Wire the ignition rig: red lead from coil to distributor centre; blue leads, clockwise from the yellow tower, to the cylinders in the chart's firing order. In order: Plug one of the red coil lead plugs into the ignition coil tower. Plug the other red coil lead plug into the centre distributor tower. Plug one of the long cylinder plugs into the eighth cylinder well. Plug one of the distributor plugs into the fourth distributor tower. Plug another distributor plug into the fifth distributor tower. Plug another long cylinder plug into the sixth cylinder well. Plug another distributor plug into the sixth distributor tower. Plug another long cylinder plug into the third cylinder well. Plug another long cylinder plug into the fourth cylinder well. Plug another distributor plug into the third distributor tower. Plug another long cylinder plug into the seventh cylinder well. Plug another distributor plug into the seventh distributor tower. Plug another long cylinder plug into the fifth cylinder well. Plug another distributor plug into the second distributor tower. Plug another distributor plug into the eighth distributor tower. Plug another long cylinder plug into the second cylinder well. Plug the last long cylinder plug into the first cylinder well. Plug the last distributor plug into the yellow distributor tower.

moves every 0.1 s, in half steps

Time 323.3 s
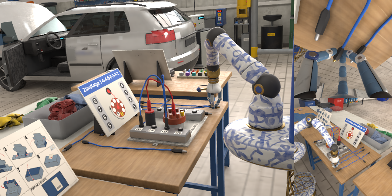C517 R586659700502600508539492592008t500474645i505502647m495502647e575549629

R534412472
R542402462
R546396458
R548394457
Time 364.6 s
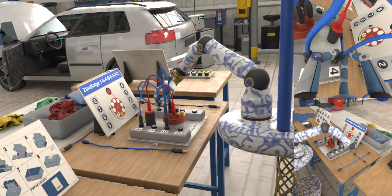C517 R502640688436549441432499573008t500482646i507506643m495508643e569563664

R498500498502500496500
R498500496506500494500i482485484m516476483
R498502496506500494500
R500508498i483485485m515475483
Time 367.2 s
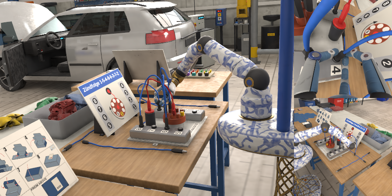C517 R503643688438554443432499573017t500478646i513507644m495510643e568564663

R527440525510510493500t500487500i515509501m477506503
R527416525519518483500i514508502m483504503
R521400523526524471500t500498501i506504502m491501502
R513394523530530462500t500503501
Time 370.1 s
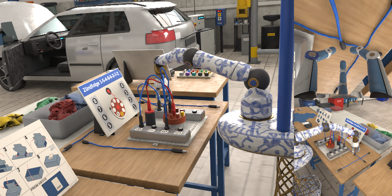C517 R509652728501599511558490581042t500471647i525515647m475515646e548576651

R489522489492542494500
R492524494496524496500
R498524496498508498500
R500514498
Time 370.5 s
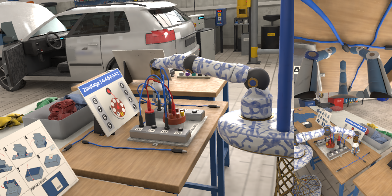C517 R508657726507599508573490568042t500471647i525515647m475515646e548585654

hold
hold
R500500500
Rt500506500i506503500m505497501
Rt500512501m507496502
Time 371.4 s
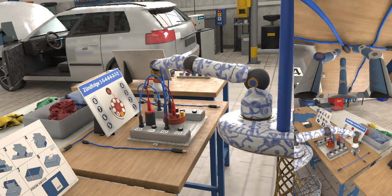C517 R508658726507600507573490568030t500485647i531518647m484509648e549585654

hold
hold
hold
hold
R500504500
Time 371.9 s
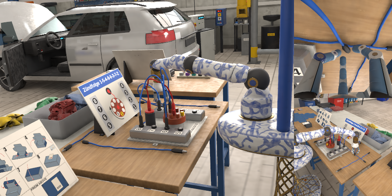C517 R508658726507600507573490568026t500486647i531518647m488507647e549585654

R500508500
R500514502
R502518502500502500500
R502518502
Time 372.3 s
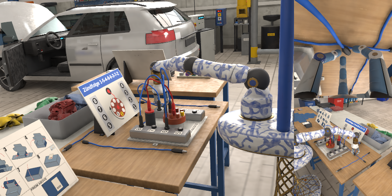C517 R508661726507600507573490567026t500486647i531518647m488507647e549587655

R500516500
R500512500
R500508500
hold
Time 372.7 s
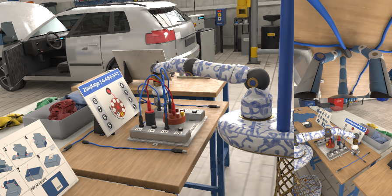C517 R508663727507600507573490567026t500486647i531518647m488507647e549589655

R500500500
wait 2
Rt500505500i495497500m505497500
hold
Rt500505500m505497500
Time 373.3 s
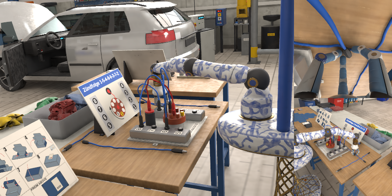C517 R508663727507600507573490567020t500490647i528516647m491505647e549589655

Rt500505500i495497500m506497499
Rt500505500i495497500
Rt500505500i495497500m506497500
Rt500506499i499500499m506496499
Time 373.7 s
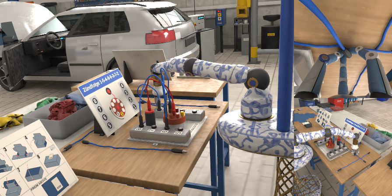C517 R508663727507600507573490567012t500493648i524514647m494505648e549589655

Rt500503499i497499499m504497498
Rt500513493i485492494m515490489
Rt500521487i474485487m525484479
Rt500526482i468482481m531480471
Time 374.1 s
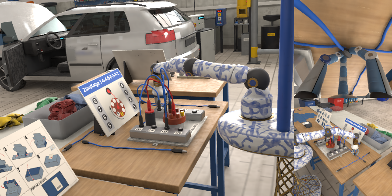C517 R508663727507600507573490567009t500495647i523513647m495505648e549589655

Rm531481472
Ri470484482
Rt500524484
R502494500
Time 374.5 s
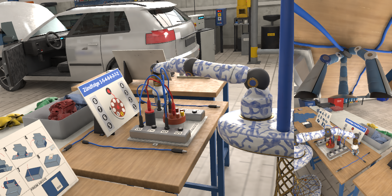C517 R508663727507600507573490567008t500496647i522512646m496505648e549589655

R504484498
R510466495
R523452489e488444467
R540438492e492432466
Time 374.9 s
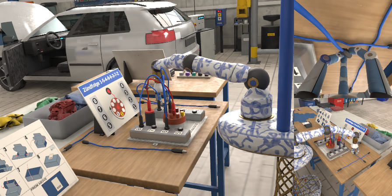C517 R511657725506600507573490567008t500496647i522512646m496505648e547581651

R558426503e507428478
R571420520498500500500e524436497
R574422534496500502500e535452516
R578426536496500502500
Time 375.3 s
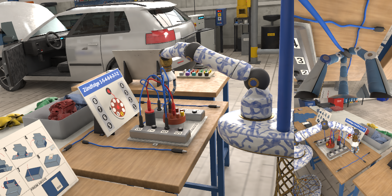C517 R525641729505600506573492568008t500497647i522512646m496505648e551567650

R582428531496500502500
R591434515496500502500
R600446501498500502500
R605456488498500502500
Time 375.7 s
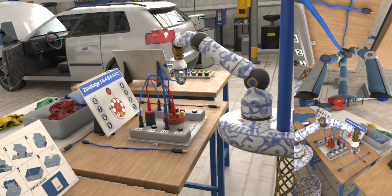C517 R542628732503600504573495568008t500497647i522512646m496505648e560555650

R605464478496500502500
R601474475
R590482475e525460479
R569488478498500500500e517472483
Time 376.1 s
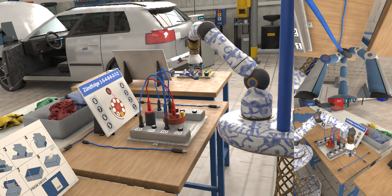C517 R564622728501600503573497568008t500497647i522512646m496505648e567543645

R545492484
R525496491
hold
R502500500
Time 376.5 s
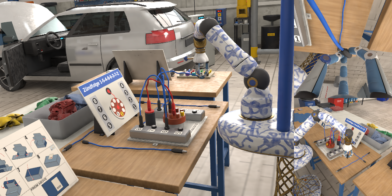C517 R572620724501600502573498568008t500497647i522512646m496505648e569540643

hold
hold
hold
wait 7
B500502500
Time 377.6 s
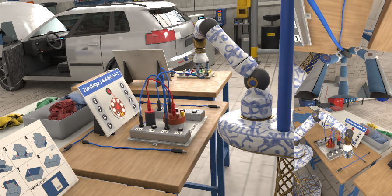C517 R572620724501600502573498568008t500497647i522512646m496505648e569540644

B499507500
B497515500
B495524500
B493532500
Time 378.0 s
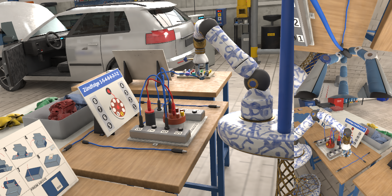C517 R571620718501600502573498568008t500497647i522512646m496505648e567540638

B492538500
B492543500
B491547500
B490549500
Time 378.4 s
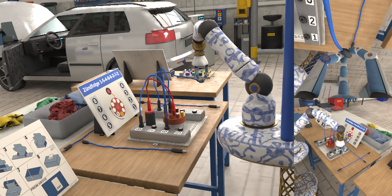C517 R567620700501600502573498568008t500497647i522512646m496505648e563540619

B490549500
B491547500
B492543500
B493538500
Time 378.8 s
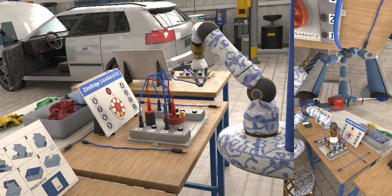C517 R562620680501600502573498568008t500497647i522512646m496505648e559540599

B494532500
B495525500
B496516500
B498507500
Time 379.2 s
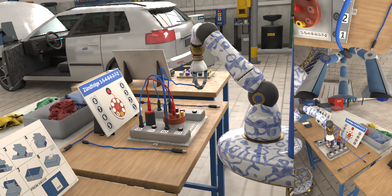C517 R560620669501600502573498568008t500497647i522512646m496505648e556540588

hold
hold
hold
hold
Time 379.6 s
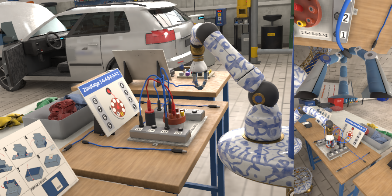C517 R560620669501600502573498568008t500497647i522512646m496505648e556540588

hold
hold
hold
hold
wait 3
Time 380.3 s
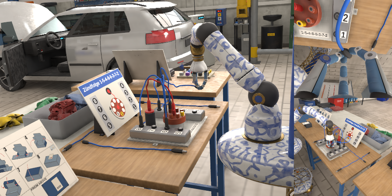C517 R560620669501600502573498568008t500497647i522512646m496505648e556540588

hold
hold
hold
hold
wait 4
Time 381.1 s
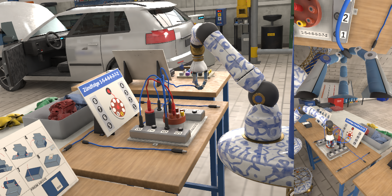C517 R560620669501600502573498568007t500497647i522512646m496505648e556540588

hold
hold
hold
hold
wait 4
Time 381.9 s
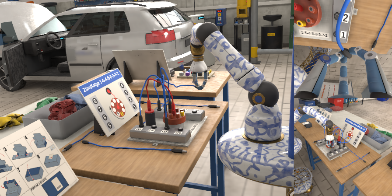C517 R560620669501600502573498568007t500497647i522512646m496505648e556540588

hold
hold
hold
hold
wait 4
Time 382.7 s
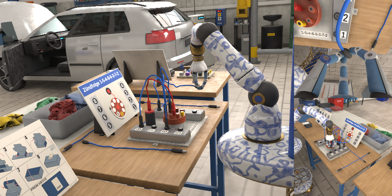C517 R560620669501600502573498568007t500497647i522512646m496505648e556540588

hold
hold
hold
hold
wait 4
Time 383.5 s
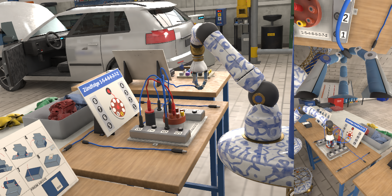C517 R560620669501600502573498568007t500497647i522512646m496505648e556540588

hold
hold
hold
hold
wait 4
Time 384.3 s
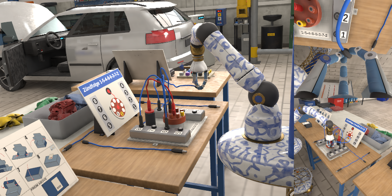C517 R560620669501600502573498568007t500497647i522512646m495505648e556540588

hold
hold
hold
hold
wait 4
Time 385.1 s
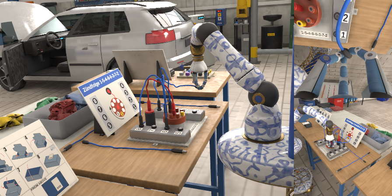C517 R560620669501600502573498568007t500497647i522512646m496505648e556540588

hold
hold
hold
hold
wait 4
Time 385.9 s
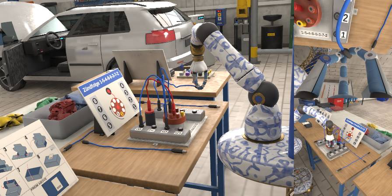C517 R560620669501600502573498568007t500497647i522512646m495505648e556540588

hold
hold
hold
hold
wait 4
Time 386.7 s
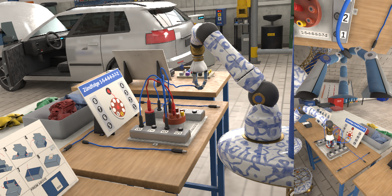C517 R560620669501600502573498568007t500497647i522512646m495505648e556540588

hold
hold
hold
hold
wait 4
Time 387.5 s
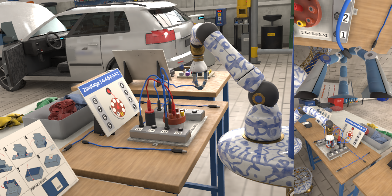C517 R560620669501600502573498568007t500497647i522512646m495505648e556540588

R500498500
R500490500
R500478498
R498462494500502504500
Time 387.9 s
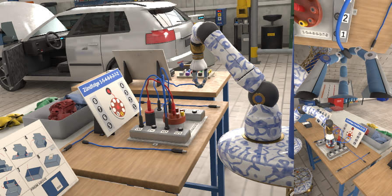C517 R560617668501600502573498568007t500497647i522512646m495505648e557540587

R493450486498504508500
R482456457495510520500
R472474426494518534500
R463486406495526550500
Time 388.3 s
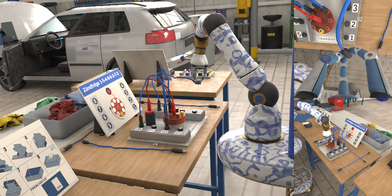C517 R554610657482598500579514560007t500497646i522512646m495505648e562531580

R456496397495532562500
R445508405498534566500
R434516420502532566500
R431518440505528558500t500523484
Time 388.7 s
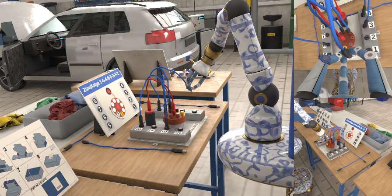C517 R540611638439579511575552542007t500497646i522512646m496505648e580519564

R434516456505526550500
R438512471508524542500
R441510479510520537500
R443514483510518531500e464510508
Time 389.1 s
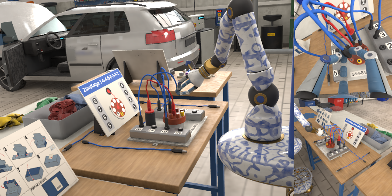C517 R527613633423559524564569535007t500497646i522512646m496505648e583517562

R445524487508516529500e443518517
R448542493511514527500
R458560500511514525500
R474570499509512519500
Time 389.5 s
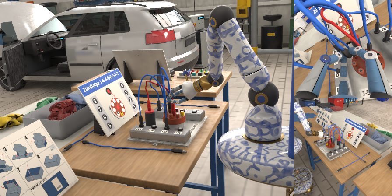C517 R515622631416540537552579532007t500497646i522512646m496505648e567524568

R490570493
R498554492504502504500
R502536494
R502518498
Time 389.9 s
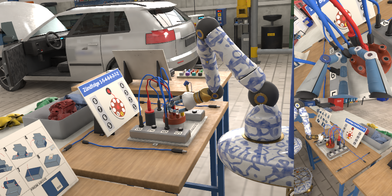C517 R514632630416536540550580533007t500497646i522512646m496505648e554534576

hold
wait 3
R498500498
hold
hold
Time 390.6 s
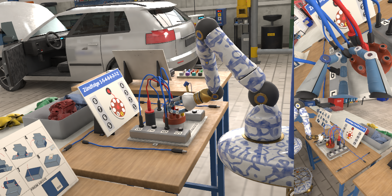C517 R514633630416536540550580533007t500497646i522512646m496505648e554535576

hold
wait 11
R500500500496500496500
R500502502488500491500
R502504502488500491500
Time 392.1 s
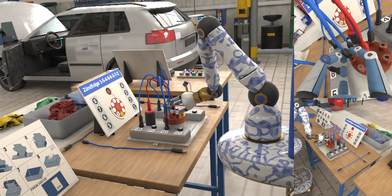C517 R514633630417541538553580529007t500497646i522512646m496505648e555533575

R502506502
R500508500
R500510500
R500510500
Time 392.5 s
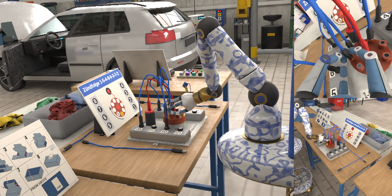C517 R514635630418543538554579528007t500497646i522512646m496505648e555534576

R500510500
R500508500
hold
Ri470484482
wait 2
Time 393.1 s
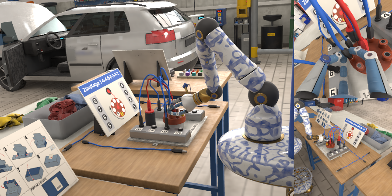C517 R514636630418543538554579528007t500496647i522511646m496505648e554535576

R500506502500500502500t500525482i468483479m532479469
R500510502t500526481i467482478
R500512502500500502500m533479468
R500512502
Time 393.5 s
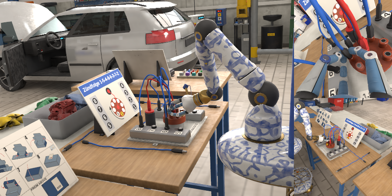C517 R514637630417541538553580529007t500496647i522511646m496504648e553536578

R500514504
R500516504
R500516502i467484479m533480469
R498518502
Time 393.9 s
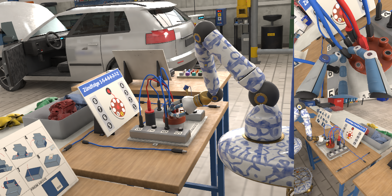C517 R514638630417540538552580529007t500495647i522508645m496503647e551538579

R498520502
R498520502
R498516502
hold
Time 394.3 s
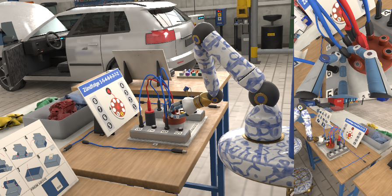C517 R514640630417540538552580529007t500494647i523506645m496502647e550540580

hold
Ri467486480
R498510502t500523484i470489484m527485475
R498506502t500504494i482497493m508496490
R498502502t500487499i497505500m486508498
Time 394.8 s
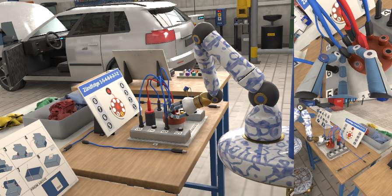C517 R515640630417541538552580529009t500492646i523506645m495502646e551539580

R498496502t500483500i502508502m479513500
R500486500t500482501i503509502
R504476498500498500500t500484501i504508502m486509502
R512464495498492494500t500492500m495503501
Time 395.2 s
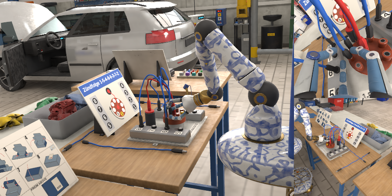C517 R515637630417541537552580529039t500474647i525515647m476514647e553536578

R523456491495486486500i501501500
R535450478493480478500
R544448464491474473500t500501500i499498500
R541452450492472469500
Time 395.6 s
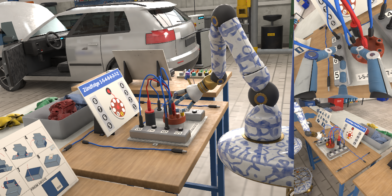C517 R522627625419554524559573534043t500470647i526516647m475514647e569523569

R531462442494470466500i499499500
R509472440496466462500
R489478443498464460500
R473484444500464460500
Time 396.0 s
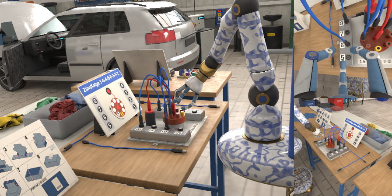C517 R524621610436577503568555550042t500471647i525515647m475514647e586516556

R467490442502462458500
R465502436507458452500
R466518430513454449500
R470542426521452447500
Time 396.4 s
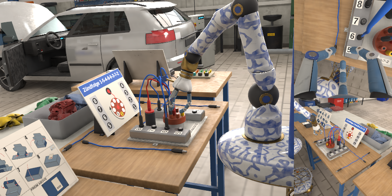C517 R518624596468595494562526574042t500471647i525515647m475514647e584516552

R478566427525452447500e416520467
R486592433527458451500
R493610444526466457500
R498612464517480475500
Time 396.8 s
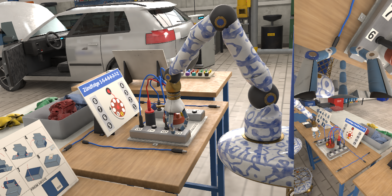C517 R516645583502600508541492591042t500471647i525515647m475514647e562522544

R499600482
R500574494502500500500
R500546500
R500520500
